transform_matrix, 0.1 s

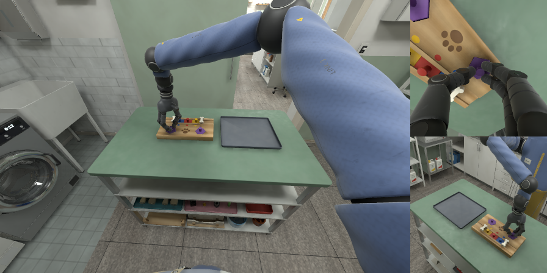R 770 233 62, -2 4 -100, -70 72 5, 11, tips 0 -18 177, 15 15 178, -15 16 178. Base. Camera 141 4 555, 74 4 -67, 6 -100 0
matrix: -0.716 -0.697 -0.025 0.770 -0.698 0.715 0.039 0.233 -0.009 0.045 -0.999 0.062; gripper: 0.011; thumb: 0.000 -0.018 0.177; index: 0.015 0.015 0.178; middle: -0.015 0.016 0.178
base: 0.000 0.000 0.000

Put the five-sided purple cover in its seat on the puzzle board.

matrix: -0.717 -0.697 -0.025 0.770 -0.697 0.716 0.039 0.233 -0.009 0.045 -0.999 0.062; gripper: 0.024; thumb: 0.000 -0.026 0.177; index: 0.015 0.025 0.178; middle: -0.015 0.025 0.178
